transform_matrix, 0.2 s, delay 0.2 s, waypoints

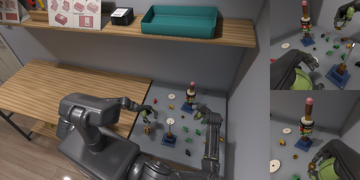R 574 -235 934, -1 41 -91, 100 2 0, 8, tips 15 30 124, 16 61 125, 7 45 64, -10 42 57, -22 41 52. L 439 9 911, -18 -56 -81, -95 31 0, 40, tips 15 -19 124, 24 -74 125, 7 -74 125, -10 -40 66, -22 -39 60. Base. Camera -127 -337 1889, 55 43 -72, 53 -84 -11
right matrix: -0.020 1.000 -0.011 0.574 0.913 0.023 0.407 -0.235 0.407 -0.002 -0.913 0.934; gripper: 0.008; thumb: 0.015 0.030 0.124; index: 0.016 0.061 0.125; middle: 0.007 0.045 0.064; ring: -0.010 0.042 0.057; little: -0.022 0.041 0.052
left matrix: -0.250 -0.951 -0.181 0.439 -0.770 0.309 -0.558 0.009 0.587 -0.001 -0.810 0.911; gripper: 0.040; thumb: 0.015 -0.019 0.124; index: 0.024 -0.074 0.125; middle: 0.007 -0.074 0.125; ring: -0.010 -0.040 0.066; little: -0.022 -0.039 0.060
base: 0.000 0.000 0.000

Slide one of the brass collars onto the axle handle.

right matrix: -0.353 0.922 -0.160 0.538 0.842 0.388 0.375 -0.198 0.407 -0.002 -0.913 0.963; gripper: 0.000; thumb: 0.016 0.038 0.122; index: 0.016 0.053 0.122; ring: -0.010 0.043 0.056; little: -0.021 0.041 0.052
left matrix: -0.120 -0.989 -0.086 0.417 -0.801 0.148 -0.580 0.034 0.587 0.000 -0.810 0.911; gripper: 0.041; little: -0.021 -0.039 0.059
